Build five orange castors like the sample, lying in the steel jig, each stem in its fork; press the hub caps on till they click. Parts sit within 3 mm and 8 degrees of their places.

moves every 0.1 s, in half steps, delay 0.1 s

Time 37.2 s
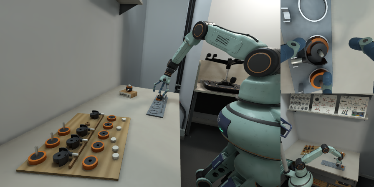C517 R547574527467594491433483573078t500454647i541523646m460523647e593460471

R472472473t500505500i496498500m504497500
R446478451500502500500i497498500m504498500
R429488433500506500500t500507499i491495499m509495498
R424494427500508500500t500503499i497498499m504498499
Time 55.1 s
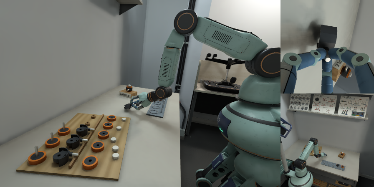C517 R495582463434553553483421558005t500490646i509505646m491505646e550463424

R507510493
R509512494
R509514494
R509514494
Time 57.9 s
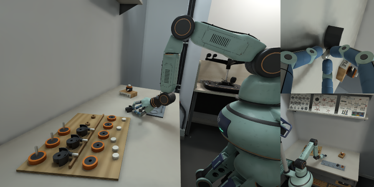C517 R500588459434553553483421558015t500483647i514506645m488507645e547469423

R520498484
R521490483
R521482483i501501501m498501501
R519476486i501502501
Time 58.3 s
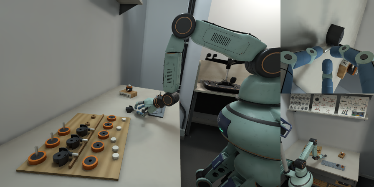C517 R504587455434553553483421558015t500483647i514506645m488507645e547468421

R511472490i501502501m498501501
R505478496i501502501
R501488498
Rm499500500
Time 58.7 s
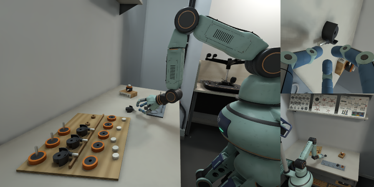C517 R507582454434553553483421558018t500483647i515508647m486508646e549462420

hold
hold
R495492504491502496500t500488500i510506500m490506500
R490484508481504492500t500479500i518511500m482511500
R486480510476504489500
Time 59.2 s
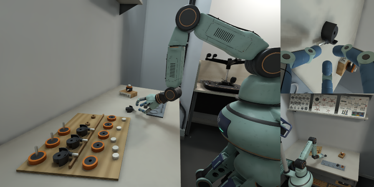C517 R506580454436558550482425564037t500472647i523513647m478513646e551457420

R482480512473504487500
R480480513471504486500
R480480513470504483500
R479480515470504480500
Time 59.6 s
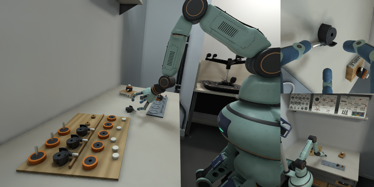C517 R502576457445574538477443579060t500462647i533519647m468519646e558447423

R479482515469504478500
R477486516470502476500
R476490515471500474500
R476492515475500472500
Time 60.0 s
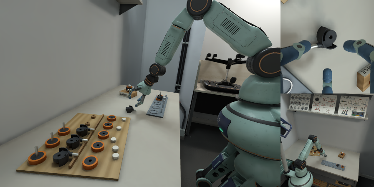C517 R497574460460589521471466589060t500462647i533519647m467519646e562444426

R477494514478500471500
R478498512481500471500
R478502512482500472500
R480506513485500471500
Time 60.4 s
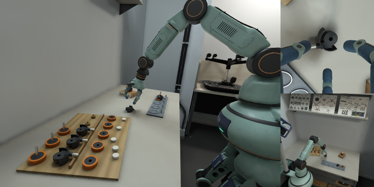C517 R493573462481598507466486593060t500462647i533519647m467519646e559450430

R482506510489500474500
R485506509492500476500
R486506507494500480500
hold
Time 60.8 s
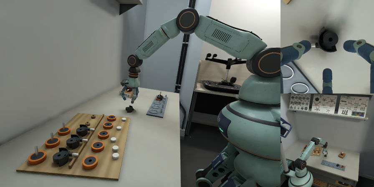C517 R490574464499600500464499593060t500462647i533519647m467519646e554462432

R497502501499500497500
hold
hold
R500508500
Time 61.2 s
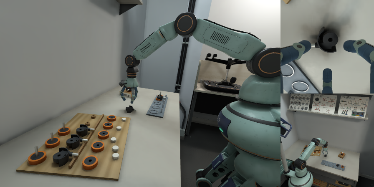C517 R489575464500600500464500593060t500462647i533519647m467519646e553463432

R500520500
R500536500
R498546499
R498548499
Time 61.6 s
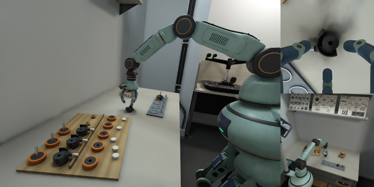C517 R489582464500600500464500593060t500462647i533519647m467519646e552468433

R500542500
R501530498
R501520498
R500510500
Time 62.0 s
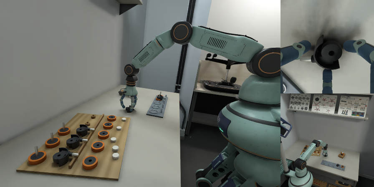C517 R489589464500600500464500593060t500462647i533519647m467519646e550473434

R499504502
hold
hold
Rt500506500i495497500m505497500
Rt500502500i497498500m502499500
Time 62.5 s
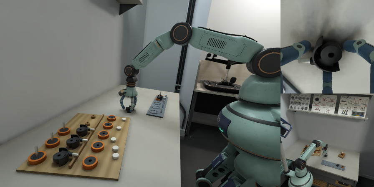C517 R489589464500600500464500593060t500462647i533519647m467519646e550473434

Rt500508498i489494497m510494497
Rt500505500i495497500m504497500
hold
Rt500503499i495497499m504497499
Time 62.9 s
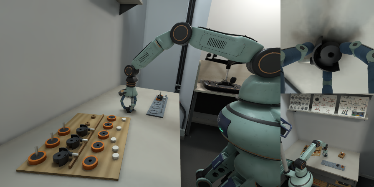C517 R489589464500600500464500593048t500468646i527516646m473516646e550473434

Rt500511496i485491494m514492495
Rt500518492i477486488m523487489
R500498500t500518493i477487488m523487489
R500488500
R502474501i478487489
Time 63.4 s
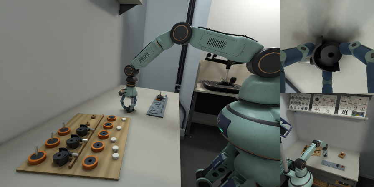C517 R489589464500600500464500593044t500469646i525515646m474515646e550473434

R510454514
R522442529
R540452549498496499500
R555468569498492499500
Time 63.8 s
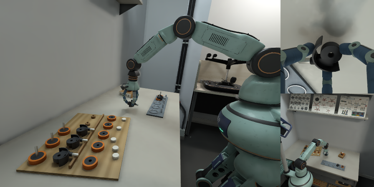C517 R494578471500600500463500593044t500469646i525515646m474515646e555464436

R562482578500488500500
R564488582500486500500
R563490579500488500500
R563490579500488500500
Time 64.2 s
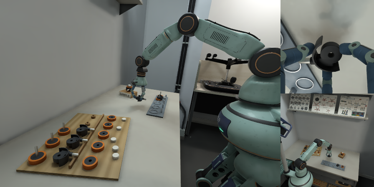C517 R508575488499600499455500589044t500469646i525515646m474515646e563460445

R563492579501486498500
R564494582501486498500
R564494582500488500500
R562494581500488500500
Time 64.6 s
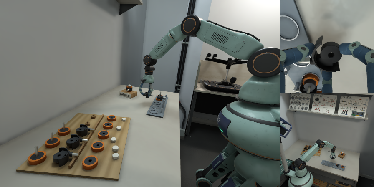C517 R522573506500600499446500584044t500469646i525515646m474515646e570460455

R564492582501488498500i478486489m523489489
R564492582501486498500
R565494580500486500500
R563494579502488501500
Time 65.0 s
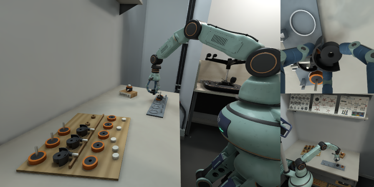C517 R537571524500600499437501578044t500469646i526515646m475515645e578463464

R562494581503488499500
R562494581501488498500
R560496577500490500500
R554500568500492500500
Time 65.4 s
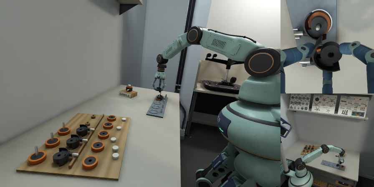C517 R549570539500600500431500573044t500469646i526515646m475515645e584468470

R537504546
R523506527
R508504513
hold
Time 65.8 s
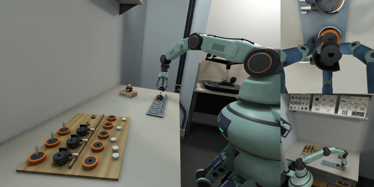C517 R556571548500600499429501571044t500469646i526515646m475515645e590476476

hold
hold
R502512501500504500500
R502524501499506502500
R502532501
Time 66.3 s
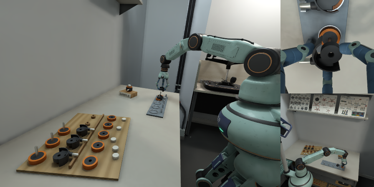C517 R556573549500600499431501572044t500469646i526515646m475515645e590478476

R500534500
R500538500
R500538500
R500532500
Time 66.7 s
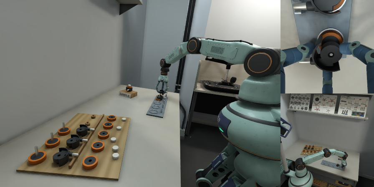C517 R556581549500600499431500573044t500469646i526515646m475515645e590484477

R500522500
R500512500
hold
Ri477488489m521488490
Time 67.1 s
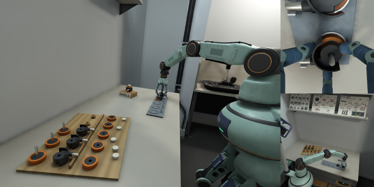C517 R556585549499600499431500573044t500469646i526514646m475515645e590486478

hold
Rt500513495i482491492m516491493
Rt500504499i494496498m506497498
R500500500t500499500i501500500m499501500
Rt500497500i503501500m498502500
R500498500t500495500i504502500m496502500
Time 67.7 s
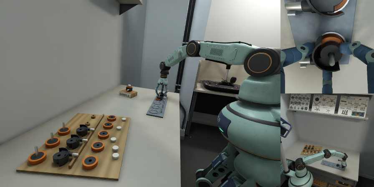C517 R556585549499600499431500573048t500468646i527515646m473516645e590486478

R500494500t500493500i507504500m493504500
R500486500m494503501
R500474500
R500468500t500499501
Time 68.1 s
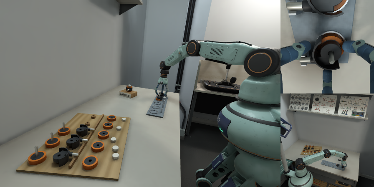C517 R556583549499600499431500573062t500461646i534519646m467519646e590484477

R500478500
hold
hold
R500486500t500501499
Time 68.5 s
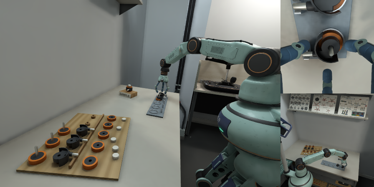C517 R556579549499600499431500573063t500460647i535520646m466520646e590482477

R497472493t500505499i495497499m505497499
R478470467t500502500i498499500m501499500
R459478435500498500500t500505499i494497499m506496499
R449486417t500499501i501501501m499501501
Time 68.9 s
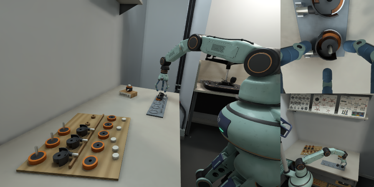C517 R553574544499600499431500573057t500463646i532518646m469518646e587471473

R444492409498496499500i501501501
R441498407498496499500t500498501
R441500407500496500500
R442500405500496500500m499500500
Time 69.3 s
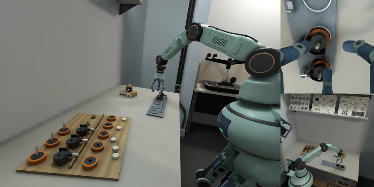C517 R541573524500600500429500571059t500463647i532519647m468519647e579460463

R444500406500496500500
R443500408498494499500
R442500410498494499500
R443500408
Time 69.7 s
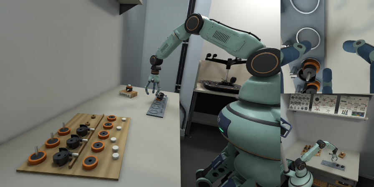C517 R528573503500600500427500568059t500463647i532519647m467519647e571455452

R443500408499496502500
R443500408499494502500
R441500407
R441500407500496500500
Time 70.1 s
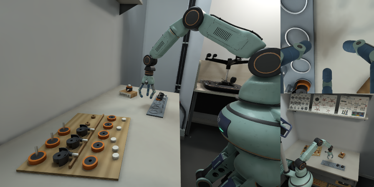C517 R515573483500600500424500566059t500463647i532519647m467519647e564452441

R443502408500496500500
R443502408500496500500
R441500407498494499500
R443500408
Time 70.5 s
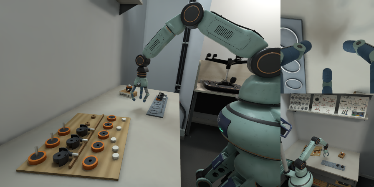C517 R502573462500600500423500563059t500463647i532519647m467519647e558453430

R443502408499496502500
R443500408499494502500
R443500408
R443502408500496500500
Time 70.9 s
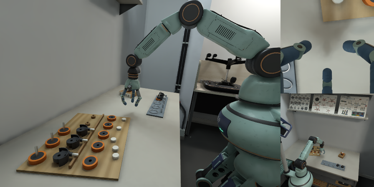C517 R489573442500600500420500560059t500463647i532519647m467519647e552456419

R442502410500496500500
R441502407499496502500
R443502411499494502500
R447502416
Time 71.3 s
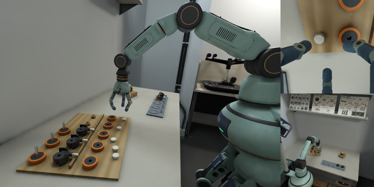C517 R476573421500600500418500558059t500463647i532519647m467519647e546463408

R450500422500496500500
R463500443
R480500465
R489500484
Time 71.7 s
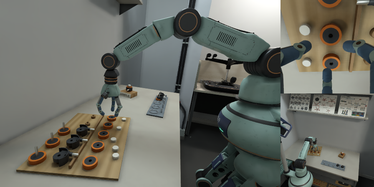C517 R467574406501600500417500556059t500463647i532519647m467519647e543470401

hold
hold
hold
R500510500
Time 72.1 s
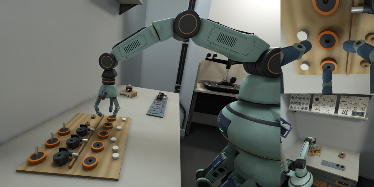C517 R466573405500600500417500556059t500463647i532519647m467519647e542470401

R500520500
R500536500
R500546500
R500546500
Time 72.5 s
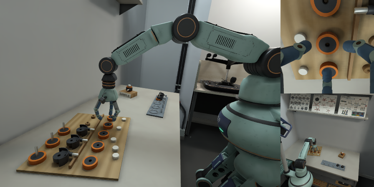C517 R466581405501600500417501556059t500463647i532519647m467519647e541475401

R500540500
R501530498
R500522500
R500512500
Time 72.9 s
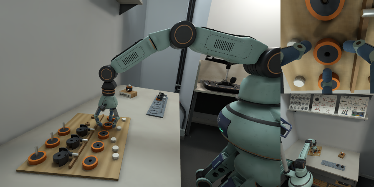C517 R466588405501600500417500556059t500463647i532519647m467519647e540480401

hold
hold
R500500500500498500500t500507500i495497500m506497500
Rt500502499i498499499m502499499
Rt500506498i493496498m507496498
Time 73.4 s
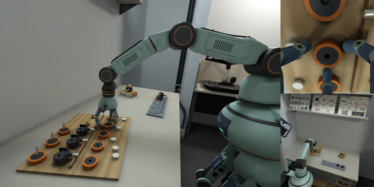C517 R466588405500600500417500555057t500464647i532518647m468518647e540481401

Rt500506500i496498500m504497500
Rt500504501m503498501
Rt500499500i500500501m501500500
Rt500503498i494496498m506497498
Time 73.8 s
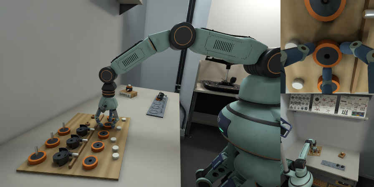C517 R466588405500600500417500555047t500469647i527516646m472516647e540481401

Rt500508496i489493495m512493495
R500498500t500510497i487493495m513493495
R500486500
R504472505
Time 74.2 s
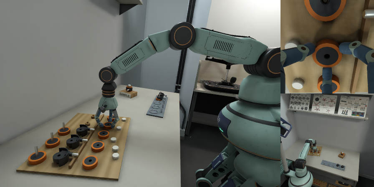C517 R466588405500600500417500555045t500470646i526515646m474515646e540480401

R521466530500504500500
R541468562500506500500
R556474584500514500500
R559480588500520500500
